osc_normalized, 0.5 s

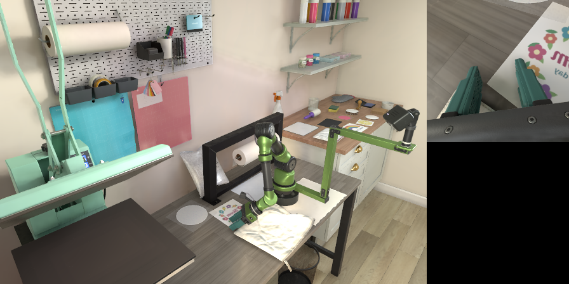R 372 -30 781, 52 -57 -64, -74 -68 0, 46. Camera 1216 735 1721, -63 -66 -41, -71 70 -2

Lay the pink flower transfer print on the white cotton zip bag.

[-0.004, 0.003, -0.027, 0.008, -0.005, -0.001, 0.87]
